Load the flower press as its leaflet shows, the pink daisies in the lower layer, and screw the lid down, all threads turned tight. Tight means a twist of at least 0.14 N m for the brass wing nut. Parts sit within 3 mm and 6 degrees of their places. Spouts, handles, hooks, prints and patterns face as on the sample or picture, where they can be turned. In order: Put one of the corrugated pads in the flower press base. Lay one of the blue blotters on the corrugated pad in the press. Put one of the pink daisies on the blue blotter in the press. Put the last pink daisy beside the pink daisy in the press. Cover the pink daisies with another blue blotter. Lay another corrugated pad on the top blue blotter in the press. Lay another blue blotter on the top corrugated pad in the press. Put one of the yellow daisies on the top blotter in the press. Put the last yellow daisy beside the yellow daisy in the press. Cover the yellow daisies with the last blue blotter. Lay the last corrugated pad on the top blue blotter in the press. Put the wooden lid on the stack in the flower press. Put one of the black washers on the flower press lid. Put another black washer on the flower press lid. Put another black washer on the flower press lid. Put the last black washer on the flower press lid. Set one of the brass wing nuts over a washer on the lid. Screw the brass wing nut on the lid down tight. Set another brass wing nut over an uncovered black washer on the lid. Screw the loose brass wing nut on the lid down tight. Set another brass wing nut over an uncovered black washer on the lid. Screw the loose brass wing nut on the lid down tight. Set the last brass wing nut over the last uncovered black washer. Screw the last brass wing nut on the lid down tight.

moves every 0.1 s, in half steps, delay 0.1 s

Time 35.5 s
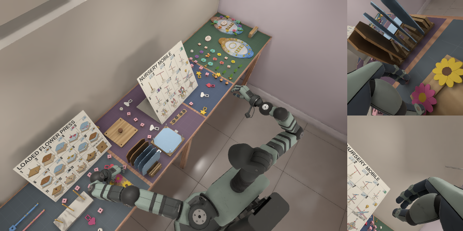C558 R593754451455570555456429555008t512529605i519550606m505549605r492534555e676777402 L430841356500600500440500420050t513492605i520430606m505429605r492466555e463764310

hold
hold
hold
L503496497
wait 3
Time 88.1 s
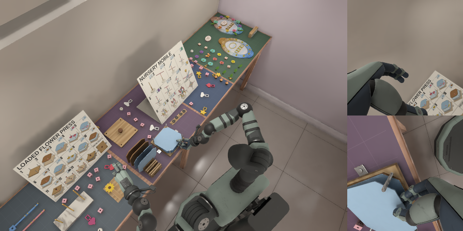C558 R519837414408526530520596479008t512530604i518549605m505550605r492535548e609769432 L447756334456571555546570446063t513498605i520423605m505423605r492466555e479777242

R507498496t501500500r500499505
R511500495i501500500r500500504
R514500492
R516504489
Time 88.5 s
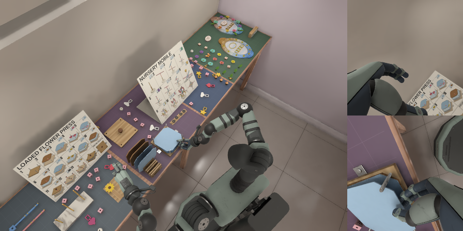C558 R519837414408526529520596479008t513529604i519550605m505550605r492534554e610769432 L447756334456571555546570446063t513498605i520423605m505423605r492466555e479777242

R516506489r500500501
R518504489
R518496489
R518478489
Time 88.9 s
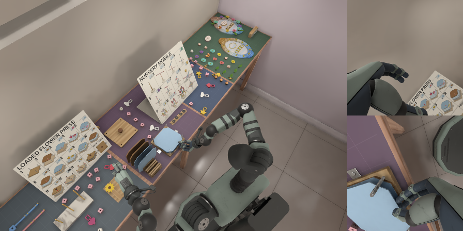C558 R522838411408526530520596479008t513529604i520550605m505550605r492534555e611770432 L447756334456571555546570446063t513498605i520423605m505423605r492466555e479777242

R516452491
R512440492e508462498
R508448493e508470498
R505466496
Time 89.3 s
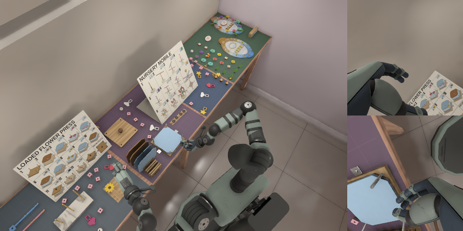C558 R525830409408526529520596479008t513529604i520550605m505550605r492534555e613764432 L448756334456571555546570446063t513498605i520423605m505423605r492466555e479777242

R504484499
hold
hold
R494500502507496502500t500498500i500502500m500502500
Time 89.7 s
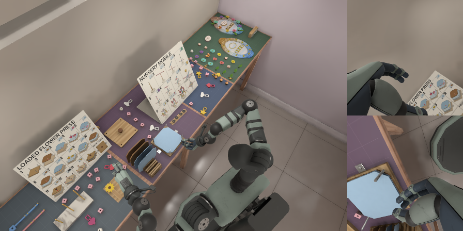C558 R526826409408526529520596479008t513529604i520550605m505550605r492534555e613761431 L447756334456571555546570446063t513498605i520423605m505423605r492466555e479777242

R486500502516490504500t500497500i500503500m500503500
R476500503526480505500
R466498504534472509500i500501500
R459498503538470510500
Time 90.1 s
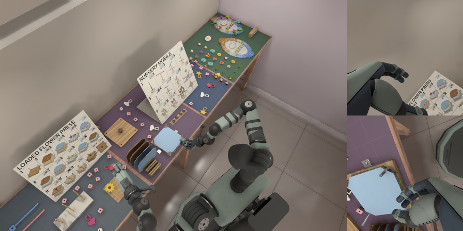C558 R523826409405521525519598491013t513527604i520552605m505552605r492534555e611762431 L447756334456571555546570446063t513498605i520423605m505423605r492466555e479777242

R460500505540470509500
R460498505540468509500
R460498505540468509500
R460498505541468511500
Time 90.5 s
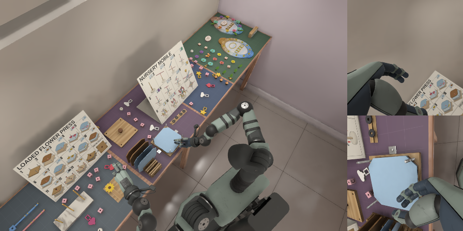C558 R513825410401510507511597523013t513526604i520552605m505552605r492534555e609767431 L447756334456571555546570446063t513498605i520423605m505423605r492466555e479777242

R458498506543468511500
R460498505542468509500
R458496506540468509500
R458496506540468509500
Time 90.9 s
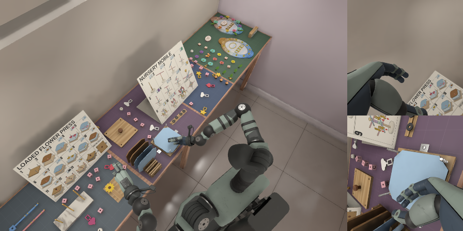C558 R504825411401505486497586552013t513526604i520552605m505552605r492534555e607770431 L448756334456571555546570446063t513498605i520423605m505423605r492466555e479777242

R458496506541468511500
R458496506541468511500
R458496506542468509500
R457494504542468509500
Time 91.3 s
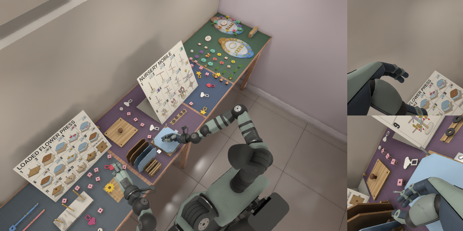C558 R494824411406505465477566571013t513526604i520552605m505552605r492534555e602772430 L447756334456571555546570446063t513498605i520423605m505423605r492466555e479777242

R457494504540470509500e468506490
R458494506540470509500e468510490
R458496506541468511500e465508487
R456494506541468511500
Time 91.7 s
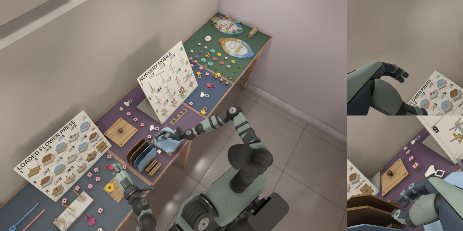C558 R485824412416513447456541580013t513526604i520552605m505552605r492534555e595773429 L447756334456571555546570446063t513498605i520423605m505423605r492466555e479777242

R456492505540470509500
R457494502540470509500
R459492503538470508500
R470496503529478506500
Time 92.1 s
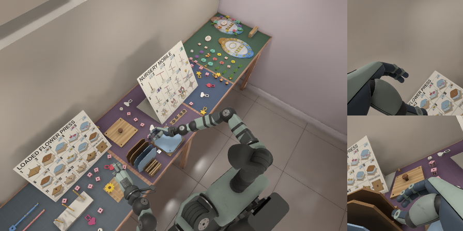C558 R475823413429526435436513576013t513526604i520552605m505552605r492534555e585773425 L447756334456571555546570446063t513498605i520423605m505423605r492466555e479777242

R480494502518486505500
R494498500509494504500
R500498500
R504500501500500500500
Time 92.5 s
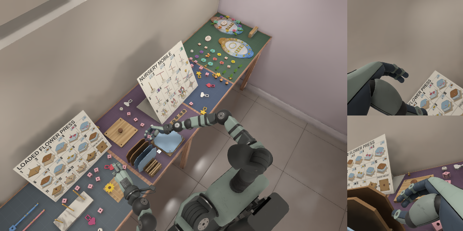C558 R470822413436534431427499568013t513526604i520552605m505552605r492534555e580774422 L447756334456571555546570446063t513498605i520423605m505423605r492466555e479777242

R502498499
R502498499
R501498498
R498502492
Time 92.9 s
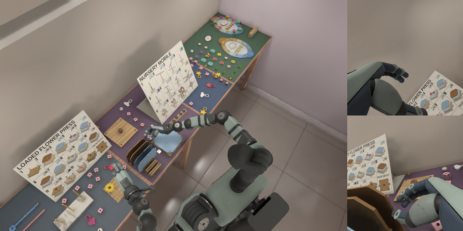C558 R470823413436534431427499568013t513526604i520552605m505552605r492534555e580774422 L447756334456571555546570446063t513498605i520423605m505423605r492466555e479777242

R490506486
R486508481
R486506479500502500500
R489504484
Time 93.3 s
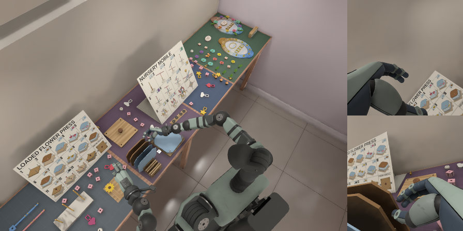C558 R468824410436534431427499568013t513526604i520552605m505552605r492534555e578776421 L447756334456571555546570446063t513498605i520423605m505423605r492466555e479777242

R495502489
R498500494
hold
hold
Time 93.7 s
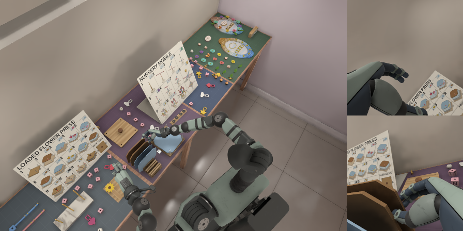C558 R466825408435534432427499569013t513526604i520552605m505552605r492534555e576776419 L447756334456571555546570446063t513498605i520423605m505423605r492466555e479777242

hold
Rt500503500i500497500m500497500
Rt500505500i500495500m500496500
Ri500495500m500496500
Rt500504500i500495500m500496500
Rt500504500i500495500m500496500
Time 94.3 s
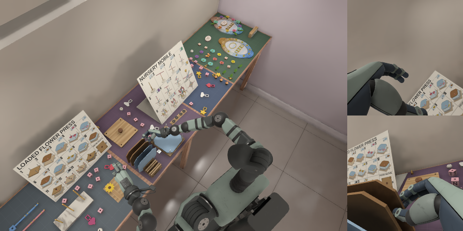C558 R466825408435534432427499569006t513530604i520548605m505549605r492534555e576776419 L447756334456571555546570446063t513498605i520423605m505423605r492466555e479777242

Rt500501500i500494500m500496500
Rt500503499i499498499m500499500
Rt501511496i498495498m500497498r500500498
Rt502519492i498493496m499494496
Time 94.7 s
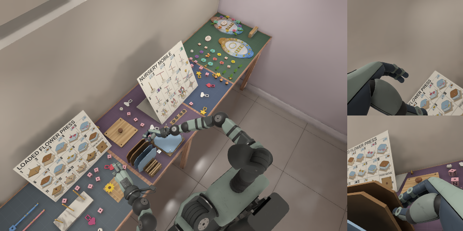C558 R466825408435534432427499569003t513530605i520545606m505546605r492534555e576776419 L447756334456571555546570446063t513498605i520423605m505423605r492466555e479777242

Rt502521491i498491495m499492495r500500497
R504492499i498490496
R504480499r500500498
R505458503t503519492m500492496r500500498
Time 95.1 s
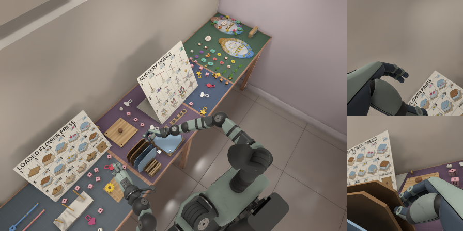C558 R466825408435534432427499569000t512533604i520545605m505546604r492534552e576776419 L447756334456571555546570446063t513498605i520423605m505423605r492466555e479777242

R509438508r500500498
R518422520
R531412535r500500498
R541408547
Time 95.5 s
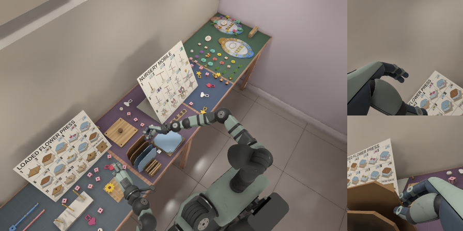C558 R467813410435534432427499569000t513533604i521545606m505546604r492534550e579767422 L447756334456571555546570446063t513498605i520423605m505423605r492466555e479777242

R544408550
R545414547498502501500r500501498
R547424541492504500500
R551442527482510497500
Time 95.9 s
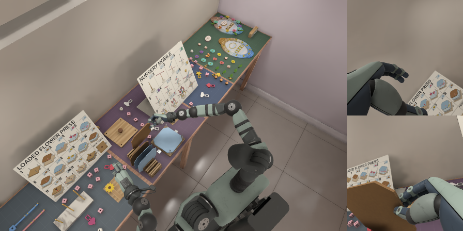C558 R476794420435534432428499569000t513533604i521545606m505546604r492534548e590754425 L448756334456571555546570446063t513498605i520423605m505423605r492466555e479777242

R555462511474518495500
R556484498467524495500i497490495r500501499
R555502490461528495500
R552514487457530494500e551508510
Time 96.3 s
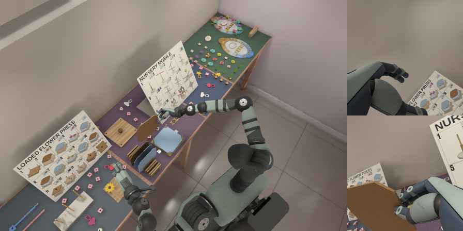C558 R487785423427524435437514576000t513533604i520545605m505546604r492535547e603748427 L448756334456571555546570446063t513498605i520423605m505423605r492466555e479777242

R547524484456532492500e542514509
R546534485456532492500e533516507
R544540485456532492500
R542542486457530494500
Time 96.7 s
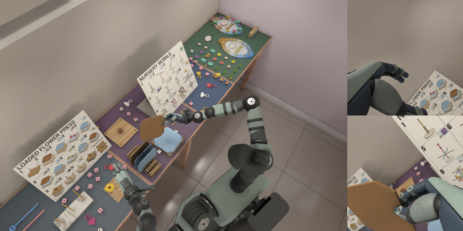C558 R495789421416510447454539580000t513533604i520545605m505546604r492536546e613750429 L448756334456571555546570446063t513498605i520423605m505423605r492466555e479777242

R540540486457530494500
R540540486456532492500
R539540484456532492500
R539540484457532494500
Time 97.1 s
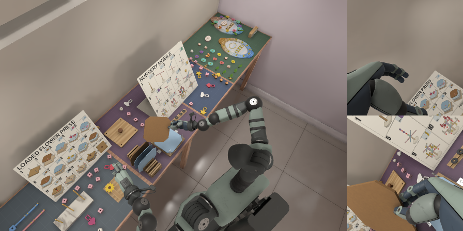C558 R504799418405500468477569569000t513533604i520545605m505546604r492536546e616752430 L448756334456571555546570446063t513498605i520423605m505423605r492466555e479777242

R538540487457530494500
R538540487456530492500
R536542488456532492500
R530542487457532494500
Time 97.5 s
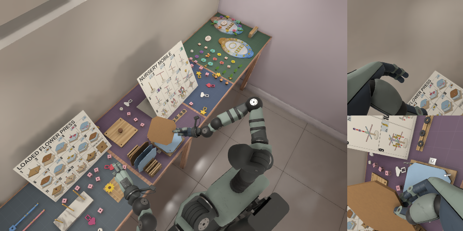C558 R512807416400498491494589546000t513533604i520545605m505546604r492536546e617754430 L448756334456571555546570446063t513498605i520423605m505423605r492466555e479777242

R525546486456532492500
R522546489456532492500
R520546490457532494500
R517542493461526495500
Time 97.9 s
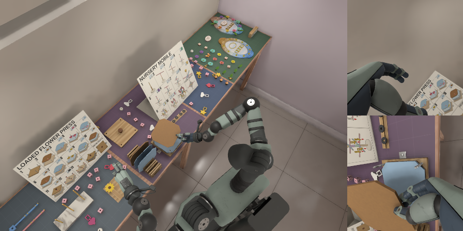C558 R517818414401504514507599515000t513533604i520545605m505546604r492536546e613754430 L447756334456571555546570446063t513498605i520423605m505423605r492466555e479777242

R511532495472520496500
R506518498484512496500
R504506499493506498500
hold
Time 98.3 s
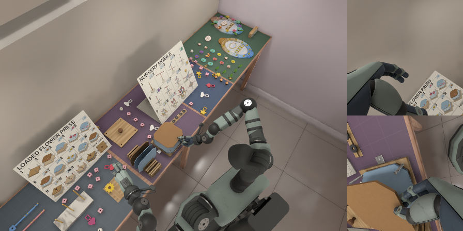C558 R519825414405512527510599492000t513533604i520545605m505546604r492536546e610756430 L448756334456571555546570446063t513498605i520423605m505423605r492466555e479777242

hold
hold
R502498499498500501500
R500498500495500497500
R499496502490498495500
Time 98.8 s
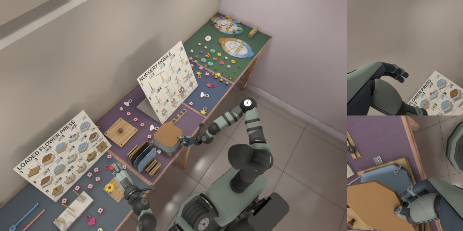C558 R519825414405513528511599490000t513533604i520545605m505546604r492536546e610756430 L447756334456571555546570446063t513498605i520423605m505423605r492466555e479777242

R499496502488498493500
R499502502490500493500
R500510500492500494500
R500522500495500497500
